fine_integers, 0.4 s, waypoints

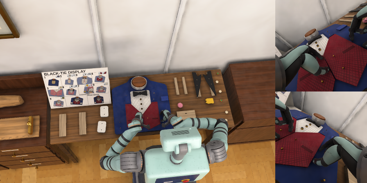R 375 -12 893, 2 36 -93, 100 0 2, 19, tips 13 18 105, 13 62 106, 6 36 62. L 374 123 897, 3 -30 -95, -100 -2 -2, 18, tips 13 -18 104, 13 -61 105, 6 -36 60. Base. Camera -231 279 2761, 40 -7 -91, -11 -99 3
37550,-1160,89343,-20238,-20378,-3926,1881,1301,1765,10470,1272,6177,10567,564,3635,6155,37426,12296,89670,20853,-20475,3497,1802,1292,-1815,10383,1291,-6124,10498,562,-3630,5972,0,0,0

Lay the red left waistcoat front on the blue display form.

37550,-1238,89679,-20239,-20379,-3924,2028,1305,1580,10469,1262,6189,10563,564,3641,6271,37461,12362,89964,20854,-20473,3495,2142,1265,-1477,10465,1289,-6215,10580,561,-3636,6199,-1,-15,0
